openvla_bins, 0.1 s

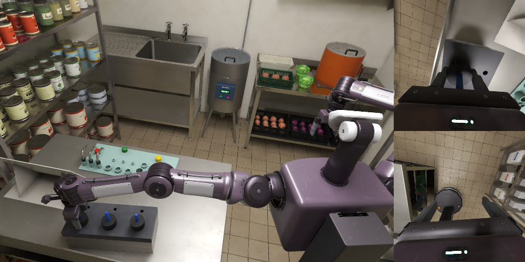R 615 8 1245, -6 78 63, 100 0 9, 110. L -466 353 1033, -5 78 63, -8 -63 77, 55. Base. Camera 1109, 6 -77 -63

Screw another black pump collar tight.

128 128 128 128 128 128 255 128 128 128 127 145 142 161 128 128 128
